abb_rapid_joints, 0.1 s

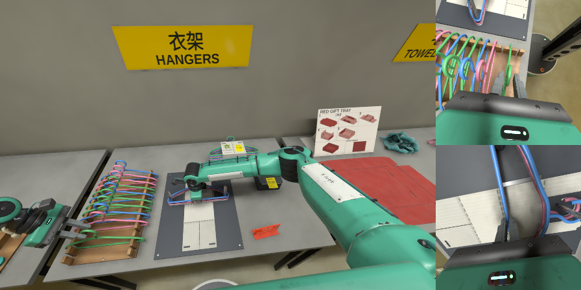R joints 68 9 -102 83 69 -73 -10, 527 47 27, 1 -1 -100, 100 0 1, 6. L joints 45 94 -76 113 121 -53 -91, 377 432 158, 1 -57 -82, -100 -1 -1, 22. Torso joints 754. Base. Camera 138 -5 742, 73 -8 -68, -11 -99 0
T_ROB_R: MoveAbsJ [68.1,9.1,-102.1,82.8,68.8,-73.2,-10.5], vmax, fine, tool0;
T_ROB_R: g_MoveTo 5.9;
T_ROB_L: MoveAbsJ [45.0,94.3,-75.8,113.3,120.5,-53.1,-90.5], vmax, fine, tool0;
T_ROB_L: g_MoveTo 21.7;
Set_torso [753.8];
Set_base [0.0,0.0,0.0];

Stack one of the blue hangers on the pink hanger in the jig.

T_ROB_R: MoveAbsJ [67.5,8.9,-102.3,82.2,68.2,-72.7,-10.5], vmax, fine, tool0;
T_ROB_R: g_MoveTo 0.0;
T_ROB_L: MoveAbsJ [44.6,93.8,-76.1,113.3,120.0,-52.5,-90.2], vmax, fine, tool0;
Set_base [-0.1,0.2,0.0];
